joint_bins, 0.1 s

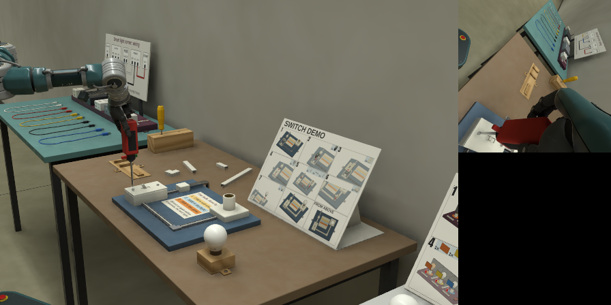R joints 93 136 -90 87 125 -85 -112, 112 -631 241, 23 -23 -94, 59 81 -6, 36, tips 18 17 124, 23 67 126, 5 68 125, -10 43 56, -22 42 50. Torso joints 778. Base. Camera -1173 -1685 688, 84 45 -31, 47 -88 -1

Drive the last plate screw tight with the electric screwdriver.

128 128 127 129 128 129 128 54 128 128 128 128 128 128 128 128 128 128 128 128 128 128 128 128 128 128 128
